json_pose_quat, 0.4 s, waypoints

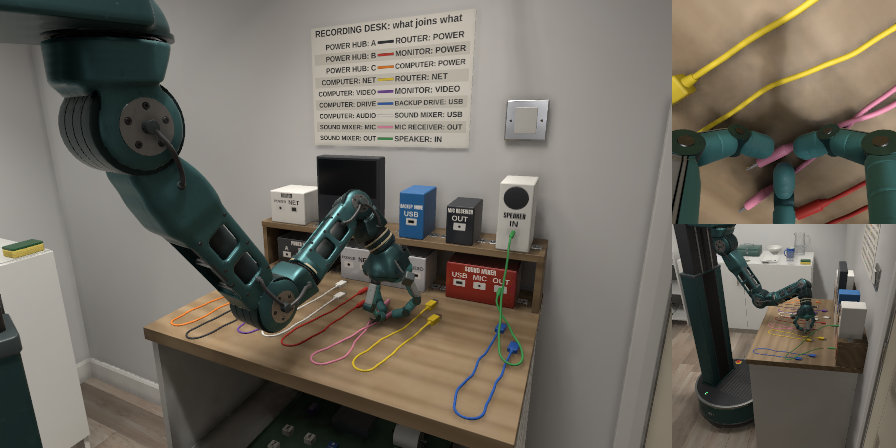R 547 -2 3, -1 0 -100, -57 82 0, 19, tips 0 -18 137, 15 9 136, -15 9 137. Base. Camera -96 -536 430, 66 70 -26, 72 -69 -2
{"arm": {"position": [0.547, -0.002, 0.003], "rotation": [0.003, 0.301, -0.954, -0.002], "gripper": 0.019, "thumb": [0.000, -0.018, 0.137], "index": [0.015, 0.009, 0.136], "middle": [-0.015, 0.009, 0.137]}, "base": [0.000, 0.000, 0.000]}

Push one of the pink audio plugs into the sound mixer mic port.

{"arm": {"position": [0.547, -0.002, 0.000], "rotation": [0.002, 0.301, -0.954, -0.001], "gripper": 0.020}}
